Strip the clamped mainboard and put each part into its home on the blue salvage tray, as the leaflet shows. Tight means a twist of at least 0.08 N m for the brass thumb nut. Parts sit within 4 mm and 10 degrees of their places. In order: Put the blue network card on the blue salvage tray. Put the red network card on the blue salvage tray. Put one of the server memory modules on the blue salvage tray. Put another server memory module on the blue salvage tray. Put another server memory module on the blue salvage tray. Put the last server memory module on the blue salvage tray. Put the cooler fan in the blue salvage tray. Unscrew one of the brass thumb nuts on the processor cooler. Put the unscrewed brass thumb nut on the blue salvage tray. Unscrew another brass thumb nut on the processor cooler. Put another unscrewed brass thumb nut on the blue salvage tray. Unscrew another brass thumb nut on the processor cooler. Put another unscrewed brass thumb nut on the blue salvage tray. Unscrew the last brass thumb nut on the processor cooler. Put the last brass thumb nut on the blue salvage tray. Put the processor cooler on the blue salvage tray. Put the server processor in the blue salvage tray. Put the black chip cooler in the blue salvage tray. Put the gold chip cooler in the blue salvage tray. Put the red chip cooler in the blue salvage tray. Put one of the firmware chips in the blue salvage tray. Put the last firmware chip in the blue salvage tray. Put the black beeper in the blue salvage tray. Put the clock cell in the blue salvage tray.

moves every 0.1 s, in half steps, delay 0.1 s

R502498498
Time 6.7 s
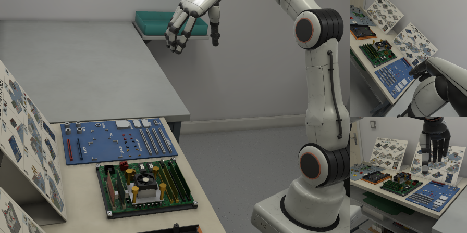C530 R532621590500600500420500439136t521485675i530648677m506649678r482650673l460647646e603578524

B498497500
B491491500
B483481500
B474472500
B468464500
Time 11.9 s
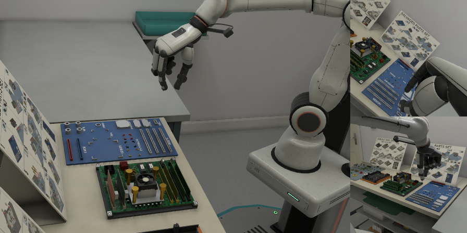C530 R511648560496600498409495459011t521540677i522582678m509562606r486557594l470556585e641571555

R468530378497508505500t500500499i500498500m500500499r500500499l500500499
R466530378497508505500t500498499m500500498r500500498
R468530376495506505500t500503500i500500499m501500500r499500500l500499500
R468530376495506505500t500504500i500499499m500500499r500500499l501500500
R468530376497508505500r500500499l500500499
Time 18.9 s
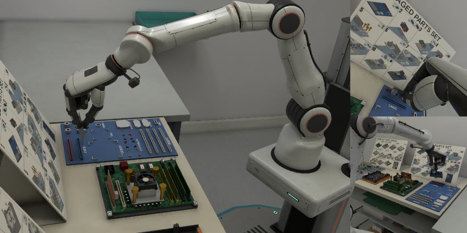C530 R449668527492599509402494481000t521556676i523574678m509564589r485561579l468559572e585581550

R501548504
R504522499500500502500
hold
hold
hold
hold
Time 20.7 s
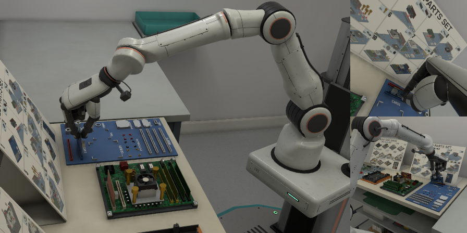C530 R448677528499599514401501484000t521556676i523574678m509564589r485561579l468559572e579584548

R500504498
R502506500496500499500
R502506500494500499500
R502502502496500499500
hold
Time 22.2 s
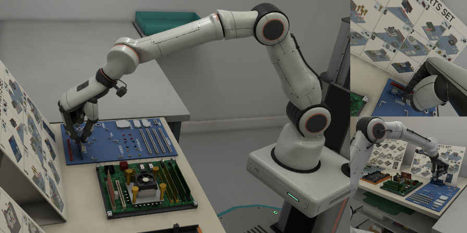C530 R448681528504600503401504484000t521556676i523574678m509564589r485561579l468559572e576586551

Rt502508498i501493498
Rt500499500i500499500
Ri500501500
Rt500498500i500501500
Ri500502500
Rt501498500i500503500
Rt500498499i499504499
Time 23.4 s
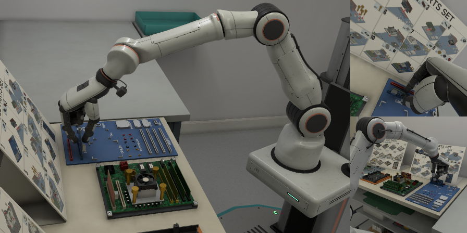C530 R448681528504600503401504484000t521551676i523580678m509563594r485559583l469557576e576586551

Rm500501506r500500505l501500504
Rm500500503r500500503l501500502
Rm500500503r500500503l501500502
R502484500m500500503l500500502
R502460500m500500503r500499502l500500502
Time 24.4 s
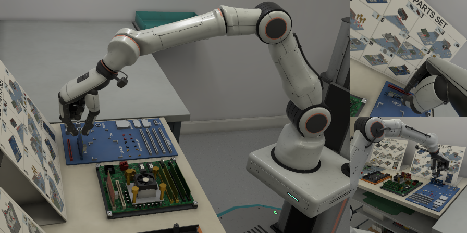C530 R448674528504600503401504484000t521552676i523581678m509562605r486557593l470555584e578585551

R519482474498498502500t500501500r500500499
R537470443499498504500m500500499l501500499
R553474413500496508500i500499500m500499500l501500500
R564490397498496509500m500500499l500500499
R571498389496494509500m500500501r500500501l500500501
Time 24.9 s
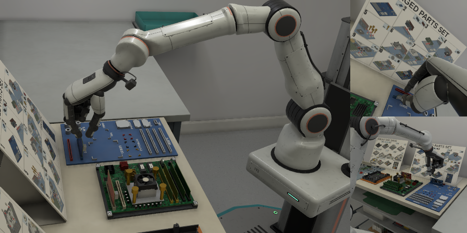C530 R454670517500600502402500482000t521553676i523581678m509562605r486557593l470555584e584582548

R571498389495494507500
R570500387497494507500
R567500390497494507500
R563500401495496507500
R554502415495496505500
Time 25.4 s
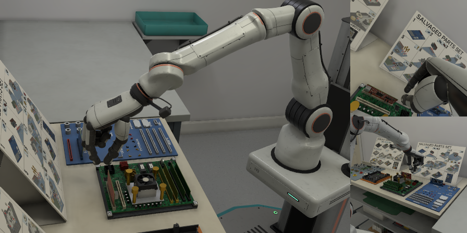C530 R472670487491600500403492478000t521553676i523581678m509562605r486557594l470555585e596577543

R532502450
R511500485
hold
hold
hold
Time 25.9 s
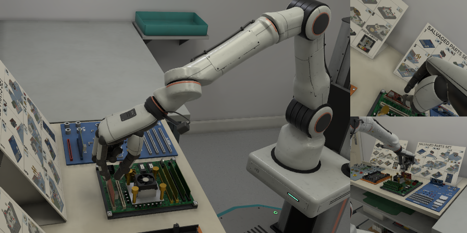C530 R478671475489599498404489476000t521553676i523581678m509562605r486557594l470555585e599576541

hold
hold
R501498504
hold
hold
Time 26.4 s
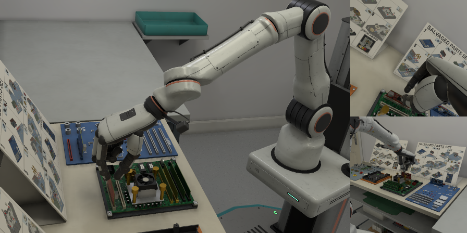C530 R478671475489599498403489476000t521553676i523581678m509562605r486557594l470555585e599576541

R500498502
hold
R500508502
R502522502
R502530502
R500526502
R500516502
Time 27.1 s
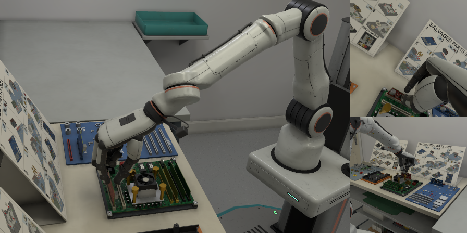C530 R478675475489599498403489476000t521553676i523581678m509562605r486557594l470555585e598577540

hold
hold
hold
Rt500504500i500496500
hold
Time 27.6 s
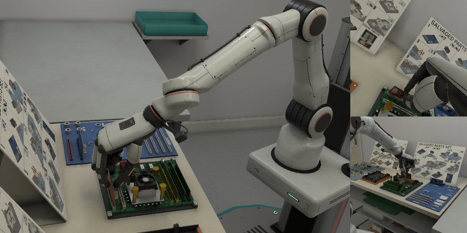C530 R478677475489599498403489476000t521553676i523581678m509562605r486557594l470555585e597577540

Rt500504500i500495500
Rt501500500
Rt501513495i502488495m500500498r500500498l501500498
Rt503526490i505475489m500499495r500500496l501500496
Rt504536484i507467483r500500496
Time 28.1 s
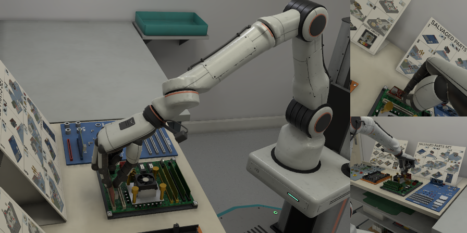C530 R478678475489599498403489476000t521557676i524575678m509562604r486557593l470555584e597577540

Rm500500495r500500496l501501496
R502494498i502467483m500500495r500500496l501501496
R500488502t505533485r500500496
R500484502m500500496r500501496l500501497
R500478502m500500496r500501496l500501497
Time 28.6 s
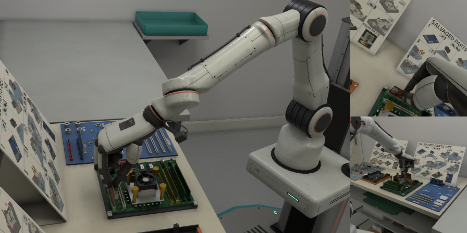C530 R478677475490599498403490476000t520558676i523575678m509561597r486557586l470556578e597577540

R500468502
R500458502m500500496r500501496l500501497
R500464502
R500462500t507533485m500501497r499501497l500501498
R500468502m500502498r499502498l500501499
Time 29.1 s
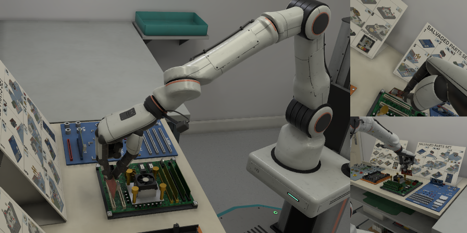C530 R478669475489599498403489476000t520559675i523575677m509562591r486558581l469558573e599576541

hold
R500496502
Rr500502499
hold
R494488511t507527489i505473487m500500499
R481472528502502500500t506523491i504477490
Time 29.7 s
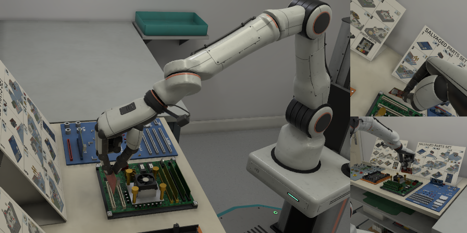C530 R478667475489599498403489476000t520559675i523575677m509564590r486561579l469559573e600576541

R464468553504504499500t506520492i504480491
R446482575506506499500t506518494i503482493
R435496589505506497500t506516494i503483493
R431498592505506497500t504515495i501484494
R430496592506506499500t504514495i501485494
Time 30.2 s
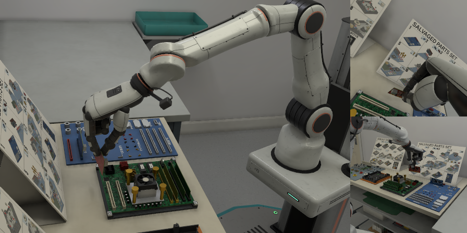C530 R467662490491600502402492479000t521558676i525575678m509564589r486561579l469559573e595577544

R433498592506508499500t505514495i502486494
R434500594508508498500i502486495
R433500592508506498500t505514495i502487495
R441514580506506499500t505513496
R454536563504506501500
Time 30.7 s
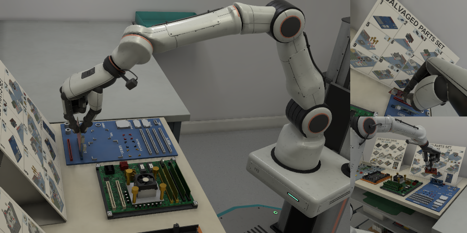C530 R449662516495600508401496485000t520558676i523575678m509564589r486561579l469559573e583582547

R472552541504504501500
R488558519
R497546505
R502522500
hold
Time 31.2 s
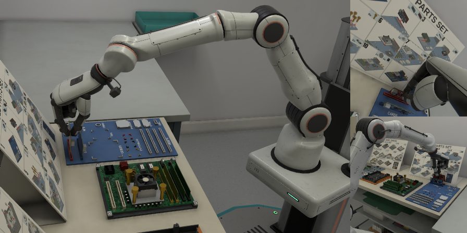C530 R441675526496599510401498487000t520558676i523575678m509564589r486561579l469559573e575587548

R504496499
hold
R504500499502500498500
R504500497505500495500
R502502498505500495500t506513495i502488495
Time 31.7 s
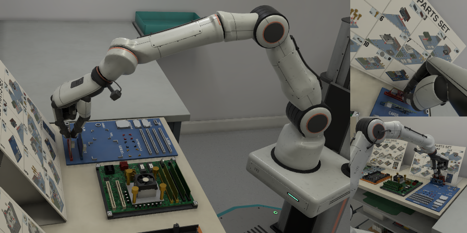C530 R442676526496599511401498488000t520558676i523575678m509564589r486561579l469559573e575587548

R500504498504500497500
R500506498
R500504498
R500504500498500500500
R502504500494500499500t506513496i502488496
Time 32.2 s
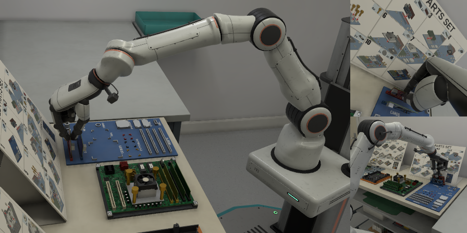C530 R441677525499599514401501487000t521558676i523575677m509564589r486561579l469559573e573589546

R502504500494500499500
hold
hold
hold
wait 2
R504498499
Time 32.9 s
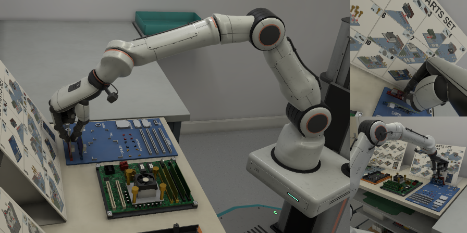C530 R441679525499599510401501487000t521557676i524575678m509564589r486561579l469559573e573589547

hold
R504498499
hold
hold
R501502504495500497500
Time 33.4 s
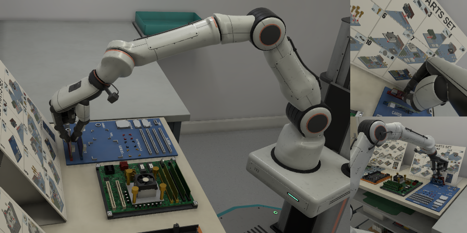C530 R442678524499599510401500487000t521557676i524575678m509564589r486561579l469559573e573589547

R499504506489500496500
R500506508487500497500
R500504508489500496500
R501502506493500497500
Rt507513496
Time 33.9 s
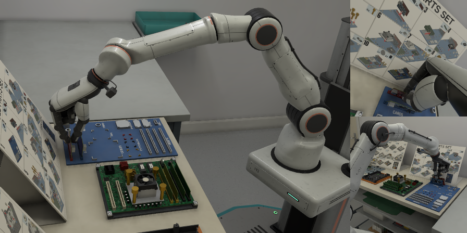C530 R441680526503600502401503487000t521557676i524575678m509564589r486561579l469559573e572590549

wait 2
Rt504507498i501494498
Rt499500500i500499500
Rt500499500i500501500
R502500500t501498500i500502500
Rt501498500
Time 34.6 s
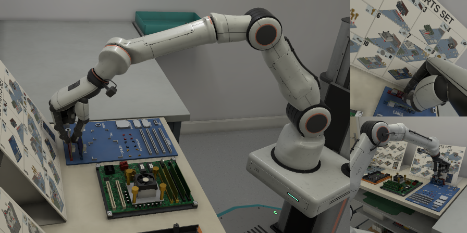C530 R441680526503600501401503487000t520556676i523576678m509564589r486561579l469559573e571590549

R502498500i500502500
Rt500499500
hold
Rt500499500i499502500m500498507r500498506l501497504
Rt501499500i499503500m500499506r500498505l501496505
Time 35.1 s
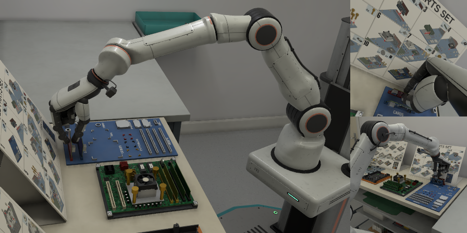C530 R441680525503600501401503487000t520554676i524578678m509564589r486561579l469559573e571590549

Rt501498500m500499511r500497510l500499506
Rm499500506r500499506l500499504
Rm499501506r500500505
Rm500500503r500500503l501500502
Rm500500503r500500503l501500502
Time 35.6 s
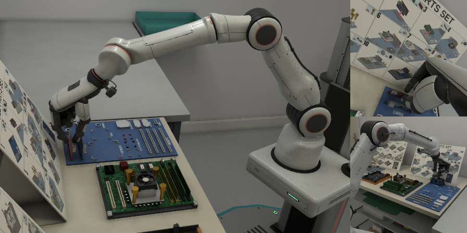C530 R441680525503600501401503487000t521552676i523581678m509563601r486558590l469555580e571590549

R502484500m500500503r500500503l501500502
R502460500m500500503r500499502l500500503
R502454500
R502476502l500500502
hold
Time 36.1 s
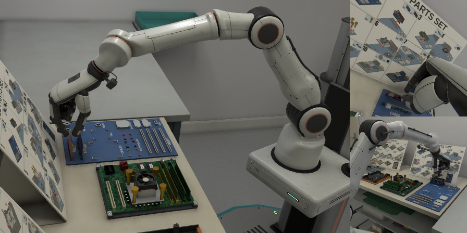C530 R441674525502600501401502487000t521552676i523581678m509562605r486557594l469556584e573589549

hold
hold
R530478496496504503500t500501500i500499500
R563462491495506503500t500500501i500499500m500500499r500500499l501500500
R600466487493508504500t500501500m500500501r499500500
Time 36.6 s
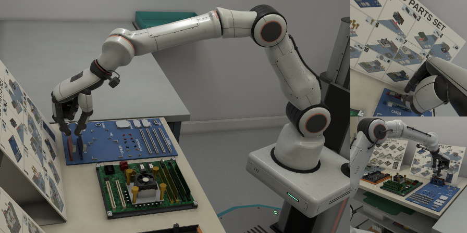C530 R445672525502600500401501489000t521552676i523581678m509562605r486557594l469556584e575587550

R619490485493512504500m500500499r500500499
R631500483491514504500m500500501r500500501
R633500480490512502500
R635500482490512502500
R633500482490512502500
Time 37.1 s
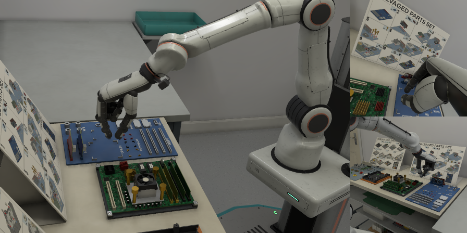C530 R477669519495600491400495500000t521553676i523580678m509562605r486557594l470556584e605573553

R635500482490512502500
R633502482490512502500
R633504482492512502500
R625512482492512502500
R589536487494508501500
